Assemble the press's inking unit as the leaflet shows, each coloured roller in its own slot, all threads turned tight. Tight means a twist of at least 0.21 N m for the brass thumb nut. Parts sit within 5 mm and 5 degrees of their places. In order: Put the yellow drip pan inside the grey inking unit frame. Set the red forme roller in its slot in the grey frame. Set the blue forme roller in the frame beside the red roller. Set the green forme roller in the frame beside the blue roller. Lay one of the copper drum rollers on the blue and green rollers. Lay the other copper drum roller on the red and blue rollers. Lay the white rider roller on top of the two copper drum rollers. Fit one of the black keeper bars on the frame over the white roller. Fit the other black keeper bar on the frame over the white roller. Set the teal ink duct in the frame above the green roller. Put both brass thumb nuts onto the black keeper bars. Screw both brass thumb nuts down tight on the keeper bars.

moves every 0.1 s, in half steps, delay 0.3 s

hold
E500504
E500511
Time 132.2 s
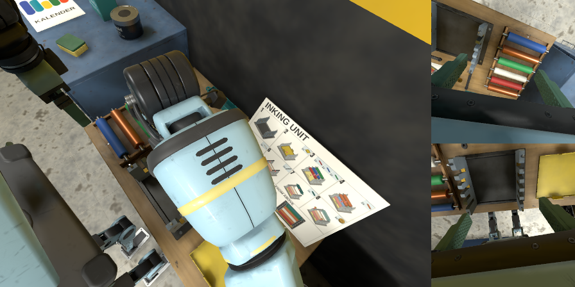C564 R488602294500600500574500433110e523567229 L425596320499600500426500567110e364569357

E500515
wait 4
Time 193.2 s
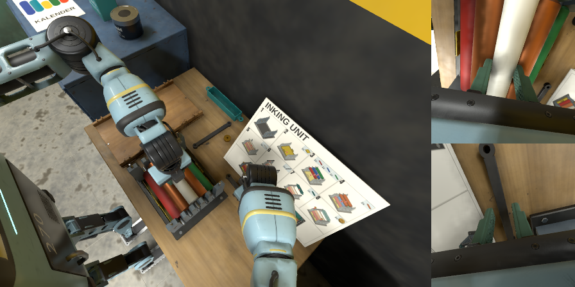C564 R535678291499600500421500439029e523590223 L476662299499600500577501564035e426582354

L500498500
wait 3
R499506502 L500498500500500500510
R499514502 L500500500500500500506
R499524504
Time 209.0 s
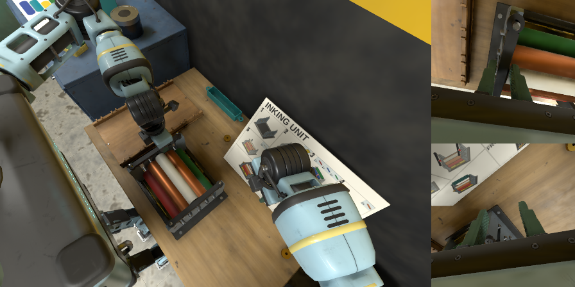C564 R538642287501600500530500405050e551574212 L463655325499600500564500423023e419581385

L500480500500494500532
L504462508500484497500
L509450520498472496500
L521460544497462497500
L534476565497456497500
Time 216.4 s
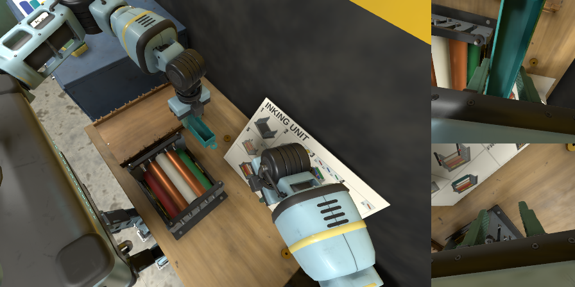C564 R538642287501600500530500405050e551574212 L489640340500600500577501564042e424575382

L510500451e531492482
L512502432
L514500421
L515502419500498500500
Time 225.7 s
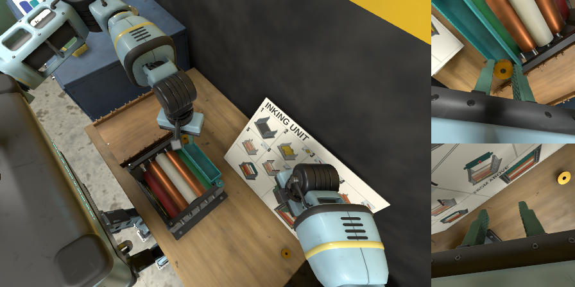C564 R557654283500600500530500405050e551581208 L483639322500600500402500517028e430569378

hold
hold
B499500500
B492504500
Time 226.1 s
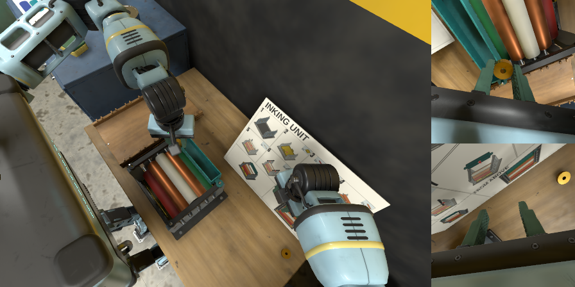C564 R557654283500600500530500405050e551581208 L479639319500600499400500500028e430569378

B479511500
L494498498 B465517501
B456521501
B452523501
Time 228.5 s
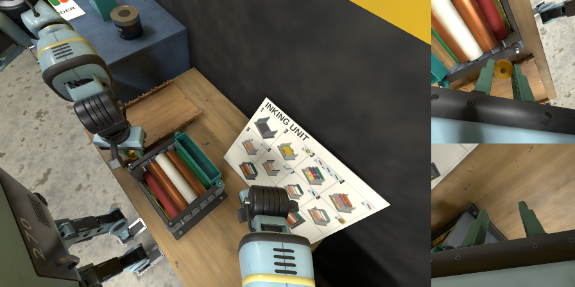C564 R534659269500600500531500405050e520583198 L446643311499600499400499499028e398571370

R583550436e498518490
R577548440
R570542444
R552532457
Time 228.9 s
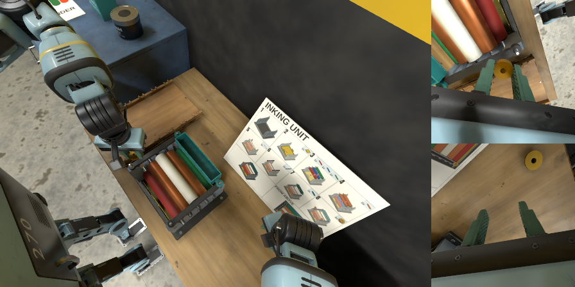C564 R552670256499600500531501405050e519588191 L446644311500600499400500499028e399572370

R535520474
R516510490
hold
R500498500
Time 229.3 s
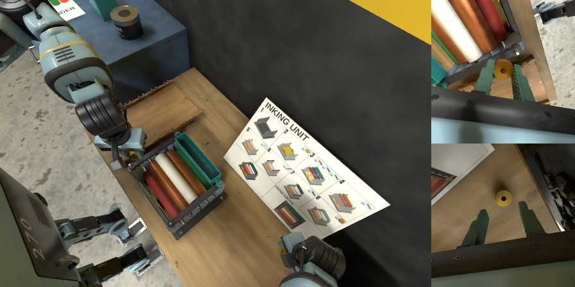C564 R566678246499600501530501405050e519593192 L446644311500600499400500499028e399572370

hold
hold
hold
R502506501
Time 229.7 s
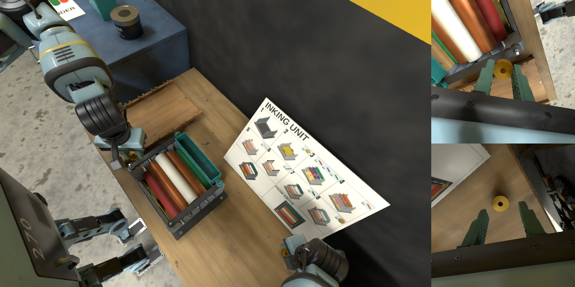C564 R567679245500600501531501405050e519594192 L446644311500600499400500499028e399572370

R502514501
R502524504
R503530505
R502526507
R502516504500502500460
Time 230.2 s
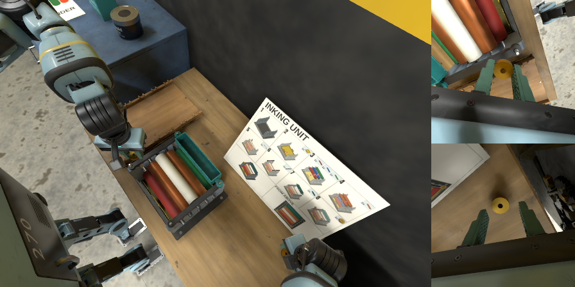C564 R567681245500600500530500405050e519595193 L446644311500600499400500499028e399572370

R502508501498502499460
R500504500500500500460
R500500500500500500471
R500498500500500500500
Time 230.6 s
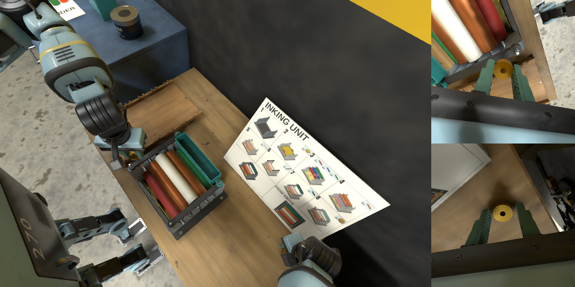C564 R568686246500600500530500404035e519598196 L446644311500600499400500499028e399572370

R496488502500496500500
R490470502500492500500
R478444505500482500500
R462422507500472500500
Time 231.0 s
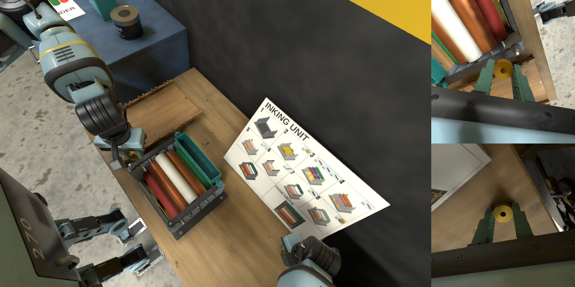C564 R567685246500600500531500405029e519597196 L446644311499600499400499499028e399572370

R451408511500464500500
R447402513499458502500e494452461
R444400513500458503500e493454468
R442404513500458503500e490458468
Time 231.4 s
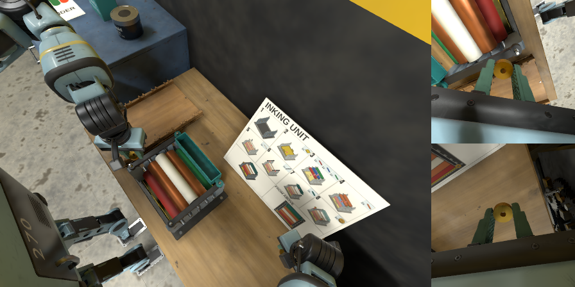C564 R561672247501600500546500411029e519592190 L446644311500600499400500499028e399572370

R435414515500456500500e492468475
R425434518499456502500
R412458520499456502500
R400480523499456502500
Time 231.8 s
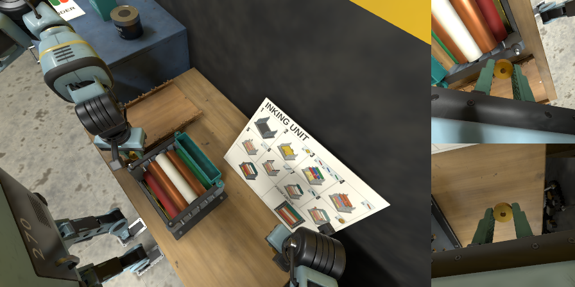C564 R549650250501600501572500430029e517582182 L446644311500600499400500499028e399571370

R390494525500458503500
R387498525502458501500
R387500525500456500500e505490525
R386500527499456502500e509488536
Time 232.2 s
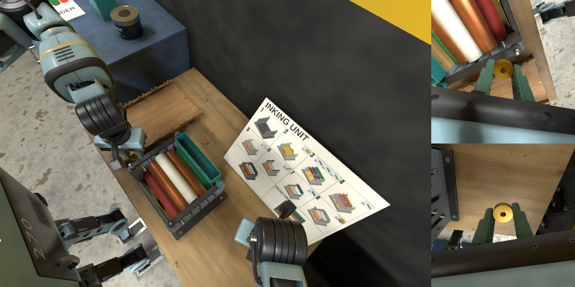C564 R528643254501600500591499458029e516579178 L446644311500600499400499499028e399572370

R387500528500458503500e511490543
R387504525500458503500e512494554
R393498525502458501500e511492562
R400498523502462501500e509492567
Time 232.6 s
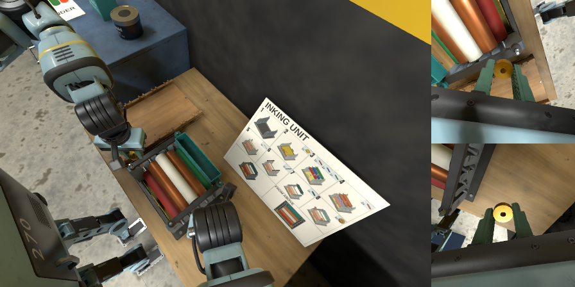C564 R503643259501600500599499490029e517577183 L446644311500600499400500499028e398571370

R425500518499472502500
R453500510499482502500
R478500505502492501500 L500500500
hold
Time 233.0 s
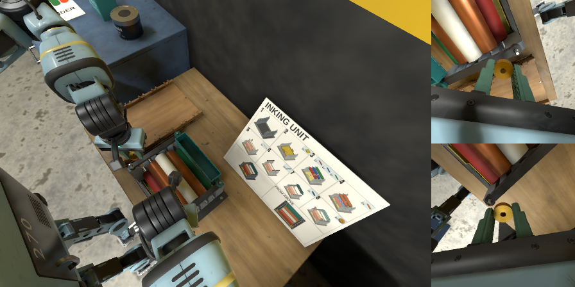C564 R481643264500600500598500519029e519575197 L446644311499600499400499499028e399572370

R500500500500500500500
hold
hold
R500502500 L495502496
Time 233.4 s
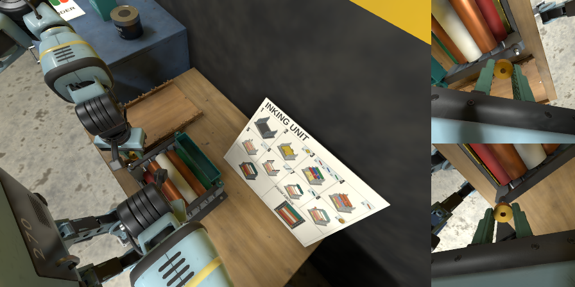C564 R476643265500600501597500525029e520575202 L446644311500600499400500499028e399572370

R501504498 L491506489
R501510496500498500500 L483512483
R502512494 L478514479502500501500
R501510496 L481512482
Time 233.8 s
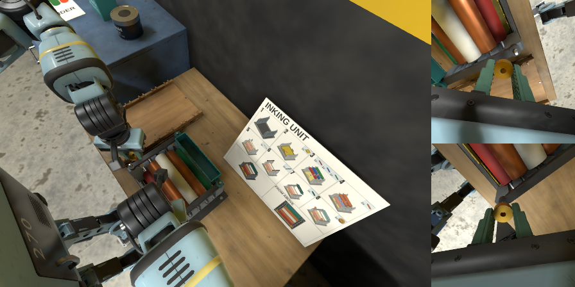C564 R476643265500600500597500525029e520575202 L445645311500600499400500499028e399572370

R501508498 L489508488
R500508500 L494506495
R500508500 L497508497
R500512500 L500514500
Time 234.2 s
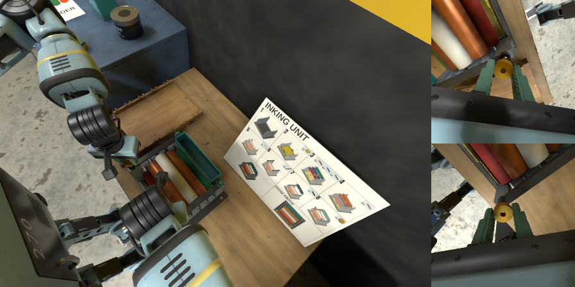C564 R477645264500600500597500526029e520577201 L442647307499600500400499499028e400573370

R500516500 L500518500
R500516500 L500514500
R500510500 L500510500
R500504500
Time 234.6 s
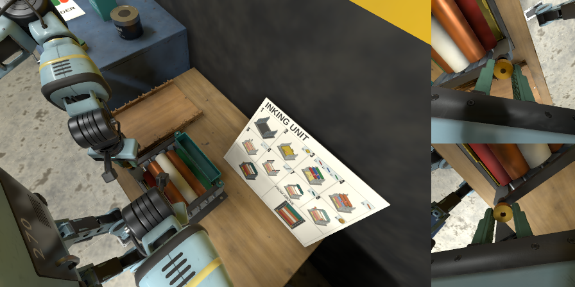C564 R477648264500600500597500526029e520578201 L441650306499600500400499499028e401574369

hold
hold
R500502500498544499506 L500502500500544500506e501494498
R501502498498588499500 L500502500500588500500
R500502500500604500500e500500500 L500502500500606500500
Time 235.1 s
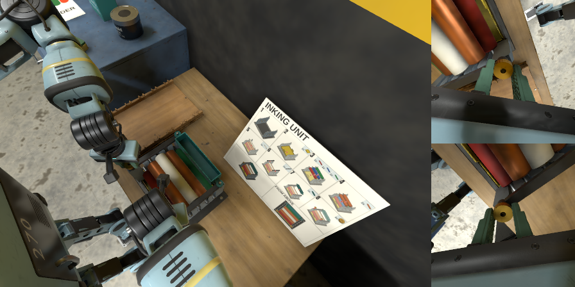C564 R477650264500600500597500526029e520579202 L441651306499600500400499499029e401576369

R500502500500606500500 L500502500500606500500
R501502498500608500500 L499502502500606500500e500496497
R501502498500606500500 L499502502500606500500
R501502498500606500500 L499502502502606501500
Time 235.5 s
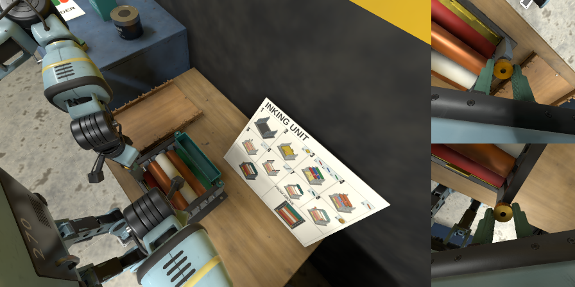C564 R477650264500600500597500474029e520579202 L441651306499600500413500549029e401575369

R501502498500606500500e500502500 L499502502502606501500e503498500
R501502498500606500500 L499502502502606501500
R501502498498606499500 L499502502502604501500
R501502498498606499500e500504500 L499502502502604501500e501496498
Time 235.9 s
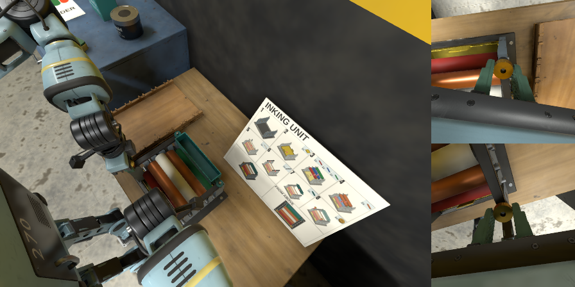C564 R477650264500600500548500412029e520581202 L441651306500600500475500597029e401575369

R501502498500608500500 L499502502502606501500
R501502498500608500500 L500502503502606501500
R501502498498606499500e500504500 L500502503502606501500e500496500
R501502498498606499500 L500502503500606500500
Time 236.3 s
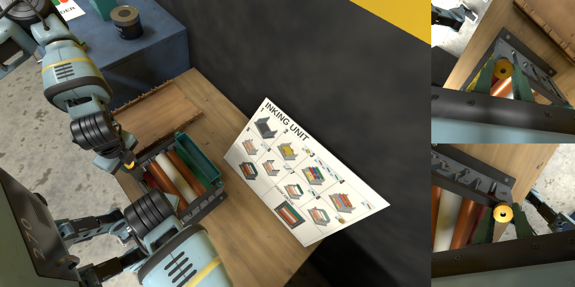C564 R477650264500600500471500404029e520581202 L441652306500600500552501585029e401575369

R501502498498606499500 L500502503500606500500
R501502498500606500500e500504500 L500502503502606501500e501496498
R501502498500606500500 L500502503503606500500
R501502498500606500500 L500502503501606498500
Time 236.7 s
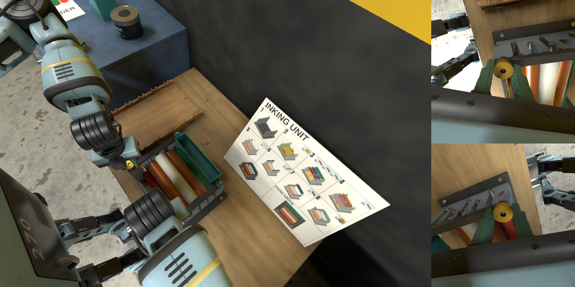C564 R477650264500600500411500455029e520583201 L441652306499600499598501522029e401574369

R501502498498606499500e500504500 L500502503500606500500e500498500
R501502498498606499500 L500502503502604501500
R501502498498606499500 L500502503502604501500
R501502498498606499500e500504500 L500502503502606501500e500498500
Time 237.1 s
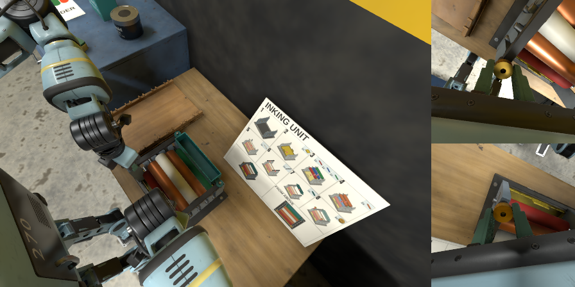C564 R477650264500600500406500533029e520584201 L441652306500600500583500445029e401574369

R501502498500606500500 L502502501500606500500
R501502498500606500500e500502500 L502502501500606500500
R501502498498606499500 L502502501502606501500e503496500
R501502498498606499500 L502502501502606501500
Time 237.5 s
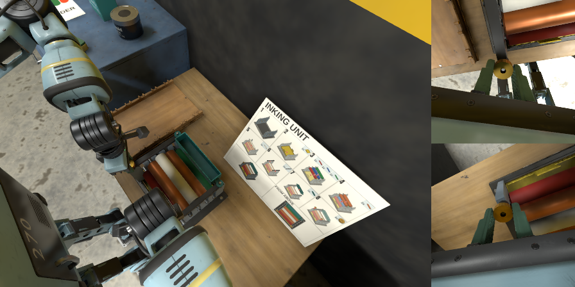C564 R477650264500600500458500591029e520585201 L441652306499600500518500402029e401574369

R501502498500598500500 L502502501500598500500
R501502498500562500500 L502502501500562500500
hold
hold
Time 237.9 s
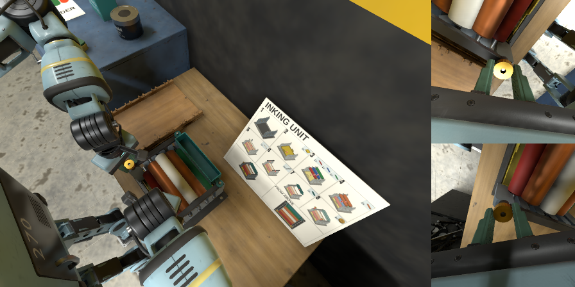C564 R477650264500600500536500593029e520586201 L441652306499600500442499419029e402573369

hold
R500500500500500500500 L500500500500500500500
hold
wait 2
R500500500500500500510 L500500500500500500510
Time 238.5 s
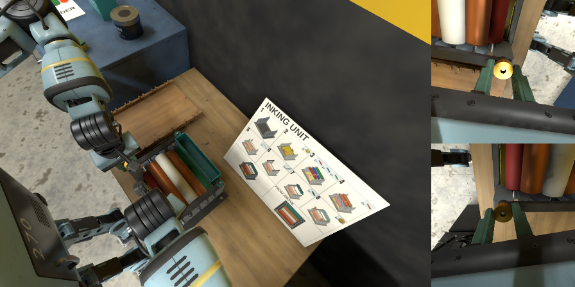C564 R477650264500600500561500579029e520587201 L441652306499600500422499438029e401574369

R500500500500500500509 L500500500500500500509
hold
hold
R500500500500482500500 L502500501500482500500
R501502498500442500500 L502502501500442500500
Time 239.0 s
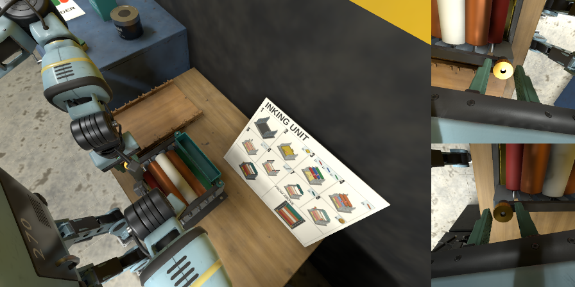C564 R477650264500600500561500579038e520587201 L441652306499600500422499438038e401574369

R501502498500408500500 L500502500500408500500
R500502500500394500500e500492503 L500502500500394500500e501498498
R500500500500392500500 L500500500501390498500
R500500500500390500500 L500500500501390498500
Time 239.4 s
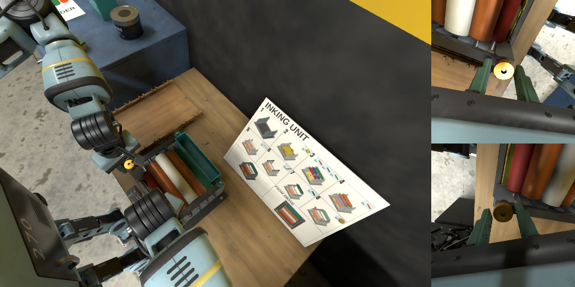C564 R477650264500600500535500594038e520587200 L441652306499600500443499418038e401574369

R500500500500390500500e500492503 L500500500500390500500
R500500500500390500500 L500500500500390500500
R500500500500390500500 L500500500500390500500e500498500
R500500500500390500500 L500500500500390500500
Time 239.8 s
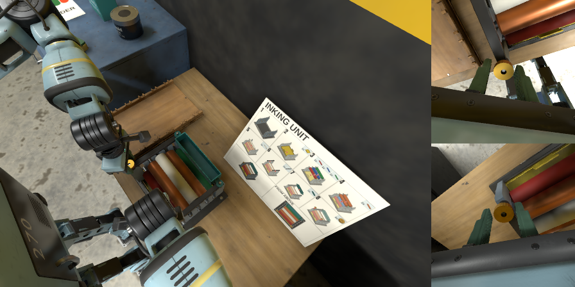C564 R477650264500600500455500589038e520586201 L441652306500600500522500403038e401575369

R500500500500390500500 L500500500500390500500
R500500500499390502500e500492503 L500502500500390500500e500502500
R500500500499390502500 L500500500501390498500
R500500500500390500500 L500500500501390498500
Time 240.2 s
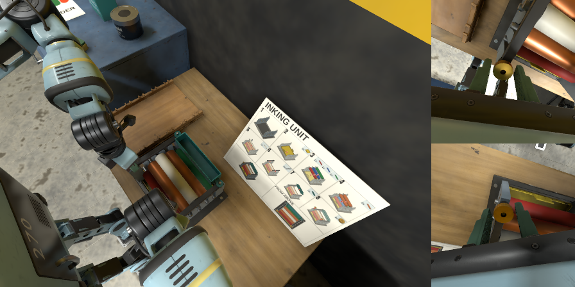C564 R477650264500600500404500526038e520584201 L441652306499600500587501451038e401575369

R500502500500390500500e500494500 L500502500500390500500e499502502
R500500500500390500500 L500500500498390499500
R500500500500390500500 L500500500498390499500
R500500500499390502500e500494500 L498502499500390500500e502502501
